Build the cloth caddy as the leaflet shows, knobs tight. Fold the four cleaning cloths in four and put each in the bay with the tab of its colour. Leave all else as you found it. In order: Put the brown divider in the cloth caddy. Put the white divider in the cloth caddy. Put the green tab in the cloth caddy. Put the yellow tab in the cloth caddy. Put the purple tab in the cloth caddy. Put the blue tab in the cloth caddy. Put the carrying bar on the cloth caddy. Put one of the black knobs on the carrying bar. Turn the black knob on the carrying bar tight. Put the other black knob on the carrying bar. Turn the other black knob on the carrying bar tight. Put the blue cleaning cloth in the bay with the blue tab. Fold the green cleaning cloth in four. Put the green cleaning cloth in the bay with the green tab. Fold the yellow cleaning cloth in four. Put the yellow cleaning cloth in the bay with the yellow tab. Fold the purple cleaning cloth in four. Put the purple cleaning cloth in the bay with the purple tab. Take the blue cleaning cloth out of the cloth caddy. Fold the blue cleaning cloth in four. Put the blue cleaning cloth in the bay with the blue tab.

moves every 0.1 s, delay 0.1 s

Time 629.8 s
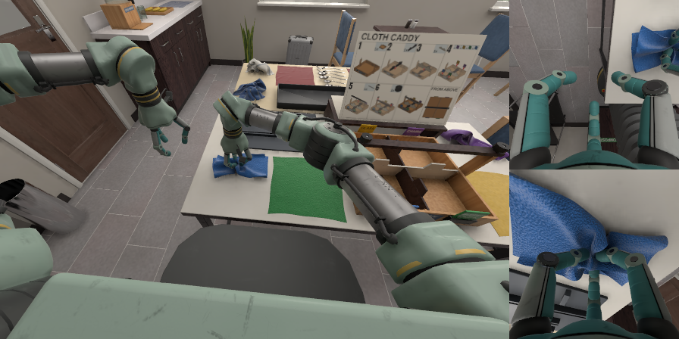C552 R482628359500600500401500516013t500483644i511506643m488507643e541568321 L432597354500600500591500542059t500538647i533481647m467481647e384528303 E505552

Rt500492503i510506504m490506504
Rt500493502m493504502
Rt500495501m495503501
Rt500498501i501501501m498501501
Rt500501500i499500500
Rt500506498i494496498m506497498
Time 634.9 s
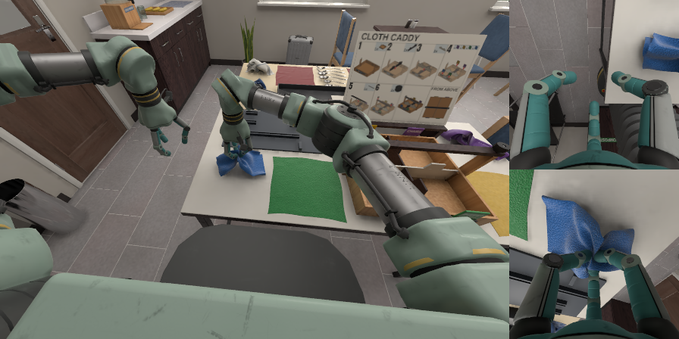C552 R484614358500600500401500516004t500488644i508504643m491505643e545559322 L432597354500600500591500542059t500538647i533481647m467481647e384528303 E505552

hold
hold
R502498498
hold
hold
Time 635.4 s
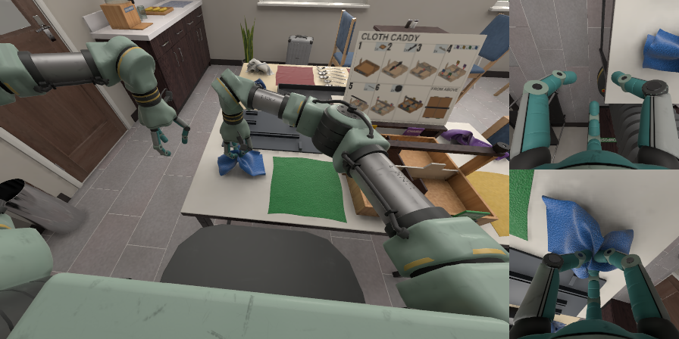C552 R484614358500600500401500516004t500488644i508504643m491505643e545559322 L432597354500600500591500542059t500538647i533481647m467481647e384528303 E505552

hold
hold
R502496498
R502493498
R502488497
R502485497
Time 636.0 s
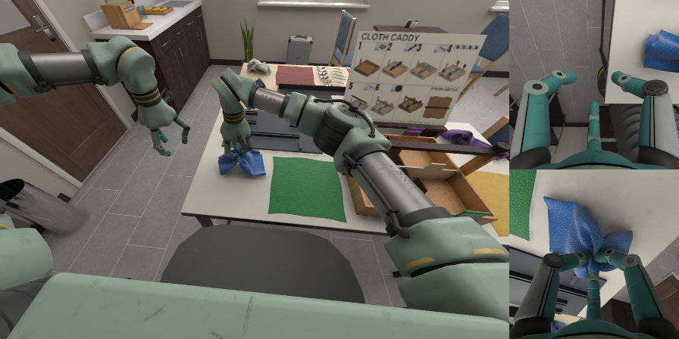C552 R484613358500600500401500516004t500488644i508504643m491505643e545558323 L432597354500600500591500542059t500538647i533481647m467481647e384528303 E505552

R503482496
R503480496
R503478496
R503476496
R503476495
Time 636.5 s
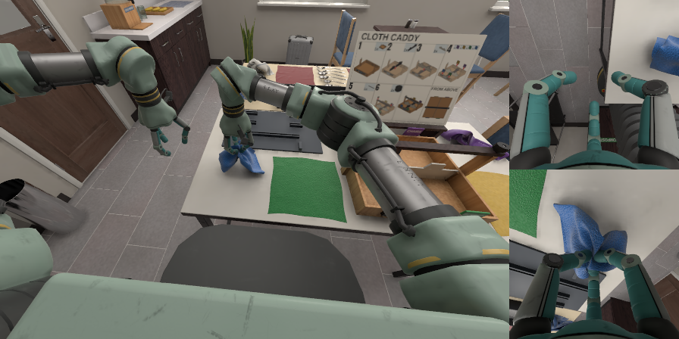C552 R485606357500600500401500516004t500488644i508504643m491505643e547553323 L432597354500600500591500542059t500538647i533481647m467481647e384528303 E505552

R504476495
R504477495
R505478494
R506478493500499500500
R508479492500498500500
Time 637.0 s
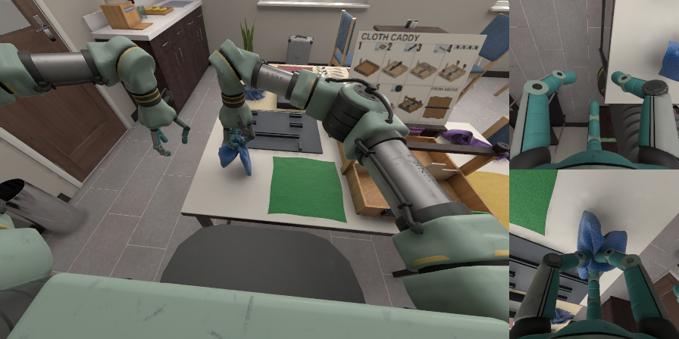C552 R486598355500600500401500516004t500488644i508504643m491505643e548548323 L432597354500600500591500542059t500538647i533481647m467481647e384528303 E505552

R509480490500497500500
R510480490500497500500
R510481489500497500500
R510481489500497500500
R509482489500497500500
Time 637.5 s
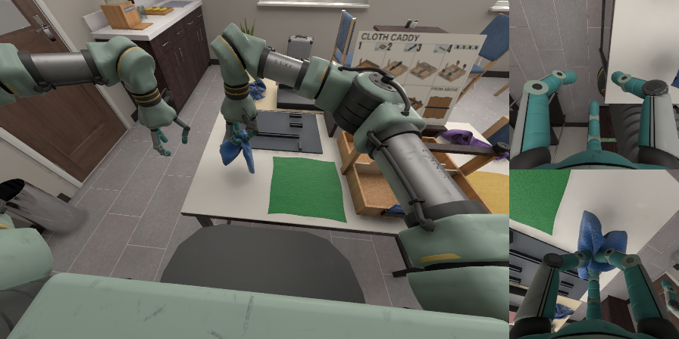C552 R489591352500600500401500512004t500488644i508504643m491505643e553543323 L432597354500600500591500542059t500538647i533481647m467481647e384528303 E505552

R509484490500497500500
R508486492
R506489493500498500500
R504492495
hold
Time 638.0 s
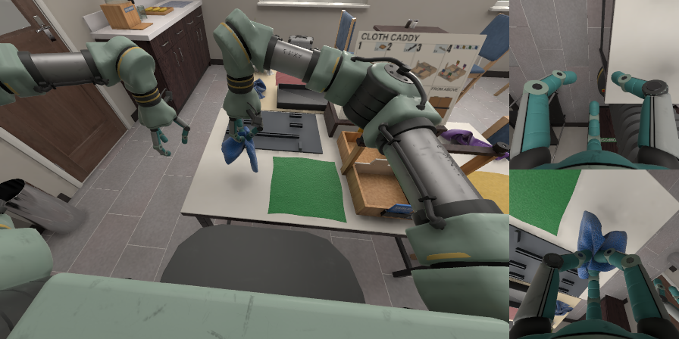C552 R492586350500600500400500509004t500488644i508504643m491505643e556540323 L432597354500600500591500542059t500538647i533481647m467481647e384528303 E505552

hold
hold
hold
hold
R505499497
R510499495
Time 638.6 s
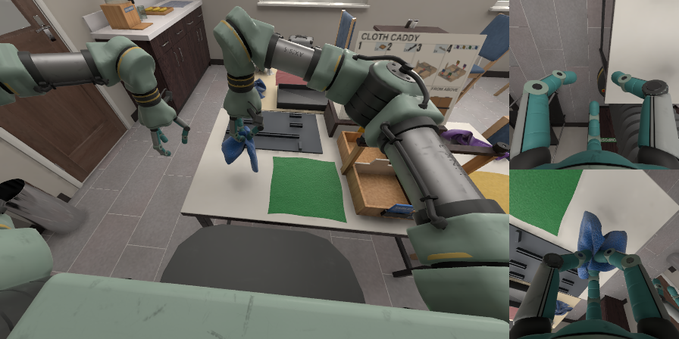C552 R492586349500600500400500509004t500488644i508504643m491505643e556540323 L432597354500600500591500542059t500538647i533481647m467481647e384528303 E505552

R517500492
R522500490
R527501488
R531501487
R533501486e531510497
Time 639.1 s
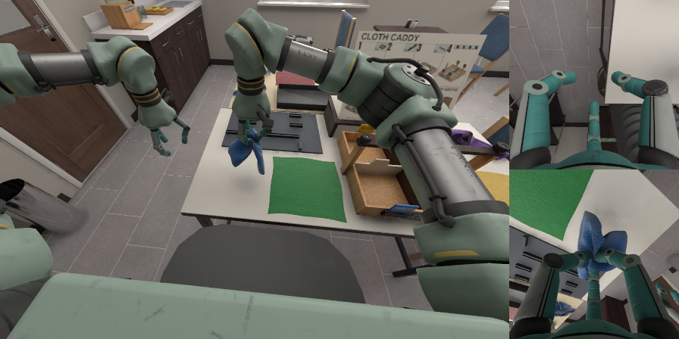C552 R500586346500600500400500509004t500488644i508504643m491505643e564541322 L432597354500600500591500542059t500538647i533481647m467481647e384528303 E505552

R534500486e534509495
R534500486
R534501486
R534501485
R534501485
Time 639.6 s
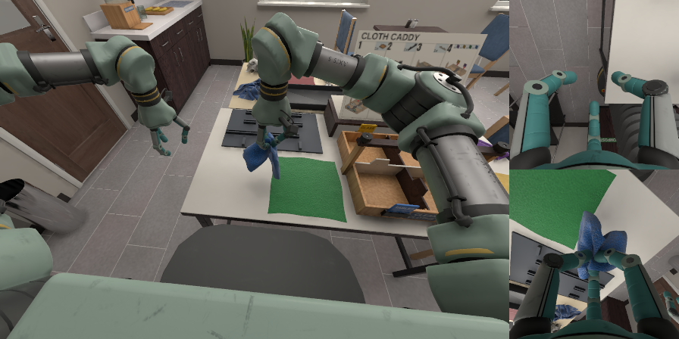C552 R512587342500600500400500509004t500488644i508504643m491505643e577543320 L432597354500600500591500542059t500538647i533481647m467481647e383528303 E505552

R534501485
R535501485
R535501486
R535501486
R535501487
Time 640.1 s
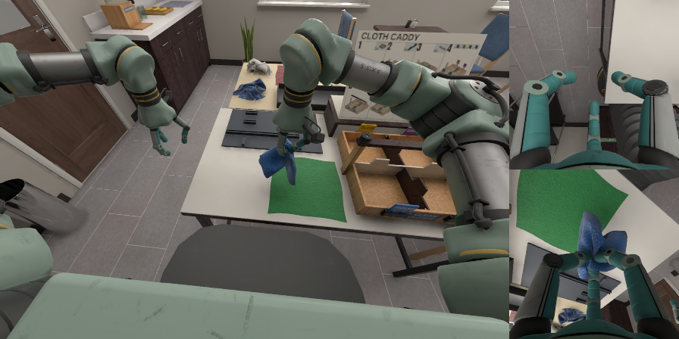C552 R523587337500600500400500509004t500488644i508504643m491505643e587544317 L432597354500600500591500542059t500538647i533481647m467481647e383528303 E505552

R535501489
R535501491
R536501492
R536501493
R536501494
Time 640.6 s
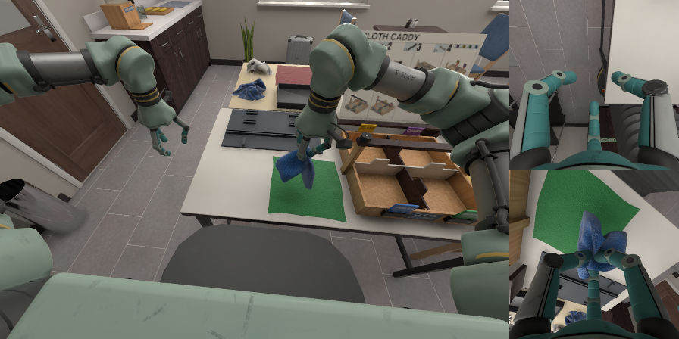C552 R537588334500600500400500509004t500488644i508504643m491505643e602545310 L432597354500600500591500542059t500538647i533481647m467481647e383528303 E505552

R536501494
R536501495
R536500495
R536500495
R536500495
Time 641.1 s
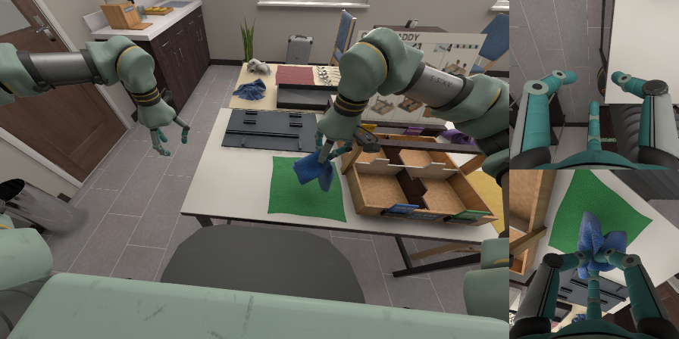C552 R549589333500600500400500509004t500488644i508504643m491505643e610545304 L432597354500600500591500542059t500538647i533481647m467481647e383528303 E505552

R537501494
R537501494
R536501494
R536501494
R535501495
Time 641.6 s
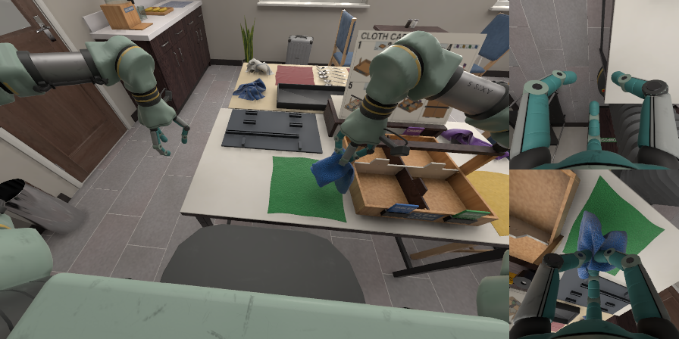C552 R564590331500600500400500509004t500488644i508504643m491505643e622545293 L432597354500600500591500542059t500538647i533481647m467481647e383528303 E505552

R534501495
R532501496
R529501496
R526501496
R523501496
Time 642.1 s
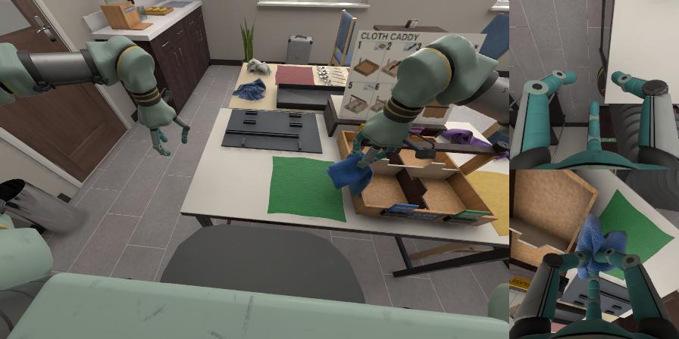C552 R575591330500600500400500509004t500488644i508504643m491505643e628545286 L432597354500600500591500542059t500538647i533481647m467481647e383528303 E505552

R521502497
R519502497
R519502497
R519502497
R519502497
